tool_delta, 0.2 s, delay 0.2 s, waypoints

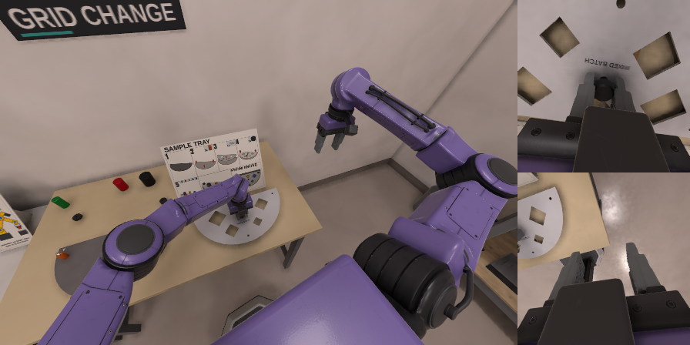R 241 404 476, 0 100 0, 97 0 25, 58. L -75 699 366, 0 100 0, -94 0 -35, 25. Base. Camera 734, 0 75 66, 100 0 0

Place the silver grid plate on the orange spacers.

R500499501 L500500475500500500490 B499500500
